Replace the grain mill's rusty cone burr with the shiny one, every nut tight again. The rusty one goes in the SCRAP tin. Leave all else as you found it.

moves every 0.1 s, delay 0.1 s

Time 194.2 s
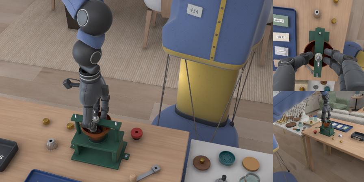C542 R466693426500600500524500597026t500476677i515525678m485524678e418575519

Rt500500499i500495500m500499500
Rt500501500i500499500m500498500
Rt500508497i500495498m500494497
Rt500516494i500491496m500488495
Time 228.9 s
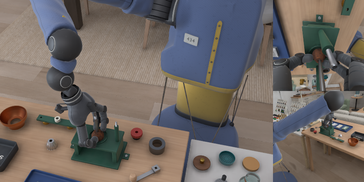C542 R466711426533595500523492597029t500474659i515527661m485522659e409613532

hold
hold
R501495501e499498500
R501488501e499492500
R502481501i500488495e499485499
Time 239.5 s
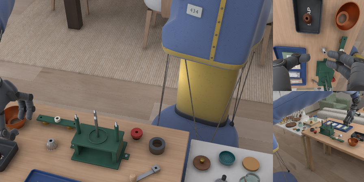C542 R406698425520598503520493598045t500465659i515533660m485534660e405588531

R518489504500481502500
R518490503500482502500
R518490503500482502500
R518490504500482502500
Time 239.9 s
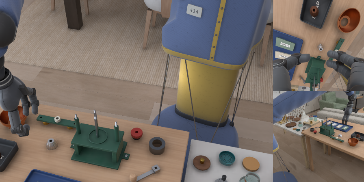C542 R414693426515598508489494599045t500465659i515533660m485534660e410580527

R518490504500482502500
R516492504500483502500e511487493
R514495503500484502500
R511498502499487502500
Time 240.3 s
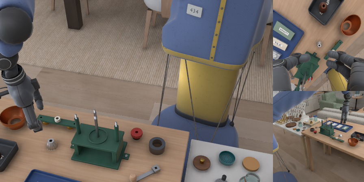C542 R421691428509599511463493593045t500465659i515533660m485534660e415574525

R508502502499491501500
R506513502
R505524501500499500500
R503533501
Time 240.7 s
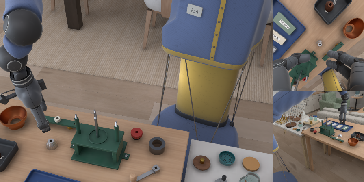C542 R423697428508599511456493589045t500465659i515533660m485534660e414576524

R502536500e489528492
R502536501e486534493
R502533501e489530493
R501526501
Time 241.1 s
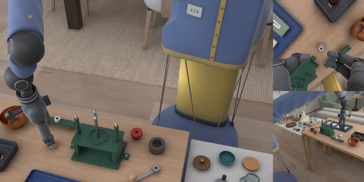C542 R423713428508599512456493589045t500465659i515533660m485534660e410587521

R502518501
R501508501
hold
hold
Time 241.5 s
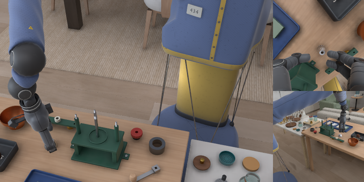C542 R423718428508599511456493590045t500465659i515533660m485534660e409590521

hold
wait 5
R501499503500496500500
R501499506500492500500
R501499507500489500500e497506500
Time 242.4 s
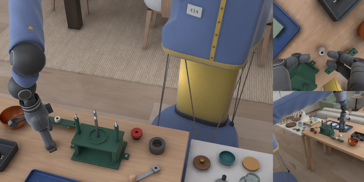C542 R423718429508599511454493589045t500465659i515533660m485534660e409590521

R501501506500489500500e494513501
R500507506500493500500e494514500
R500512505500497500500e496512498
R500515503
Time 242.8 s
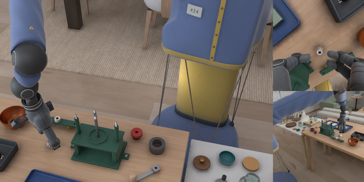C542 R423720431506599512442493581045t500465659i515533660m485534660e407593522

R501519501
R501519500
R501516500
R501509501
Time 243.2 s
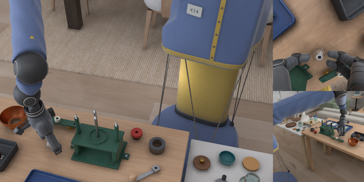C542 R423728432506599513441493581045t500465659i515533660m485534660e406598521

hold
hold
hold
hold
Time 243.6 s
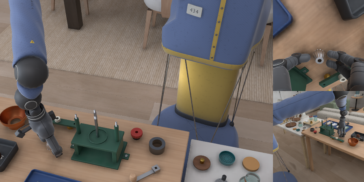C542 R423731432506599512441493581045t500465659i515533660m485534660e405599521

R501500500
R501502500
R501503501
R501503501
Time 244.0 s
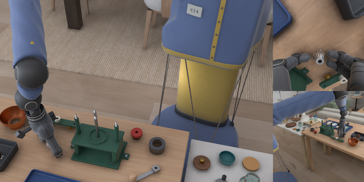C542 R423732432506599512441493581045t500465659i515533660m485534660e405600520

R502502501
R501498501
hold
hold
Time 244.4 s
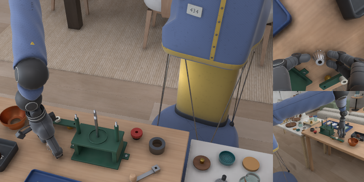C542 R423732432506599512441494581045t500466659i515533660m485534660e405600520

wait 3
R502498500t500499500
R502497500t500502500i500496500m500496500
Rt500510500i500488500m500488500
Ri500488500
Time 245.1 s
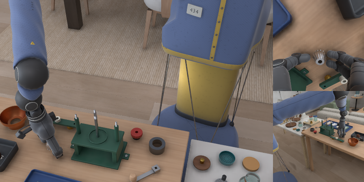C542 R423732432506599512441493581043t500466659i515532660m485532660e405600520

Rt500512500i500489500m500488500
Rt500500499i500500499m500500499
Rt500506495i500496496m500496496
Rt500511493i500491494m500492494
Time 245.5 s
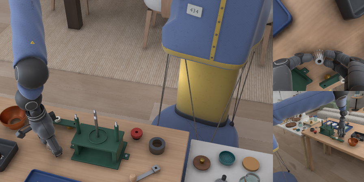C542 R423732432506599512441493581031t500472660i515526661m485526661e405600520

Rt500512494i500490495m500490495
Rt500514494i500487495m500487495
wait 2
R501488500
R501475500
